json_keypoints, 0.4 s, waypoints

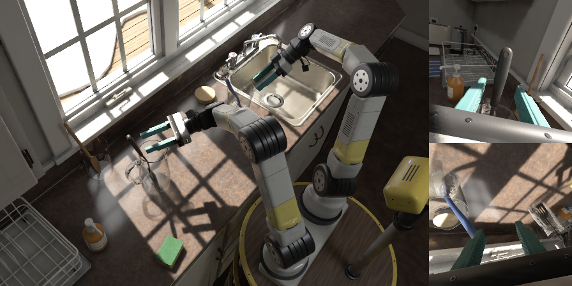R 527 -290 278, 38 56 -73, -65 73 22, 55. L 648 207 269, 49 84 -22, 87 -50 0, 54. Camera 24 726 1294, 34 -51 -79, -78 -62 7
{"right": {"points": [480.5, -357.9, 365.7, 551.1, -317.6, 269.8, 502.2, -263.0, 286.1]}, "left": {"points": [588.8, 105.5, 295.4, 679.4, 188.2, 268.8, 615.6, 225.2, 268.7]}}

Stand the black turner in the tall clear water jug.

{"right": {"points": [480.7, -358.0, 365.6, 551.3, -317.7, 269.7, 502.4, -263.1, 286.0]}, "left": {"points": [548.2, 35.7, 326.6, 638.6, 118.7, 300.1, 574.6, 155.5, 300.0]}}
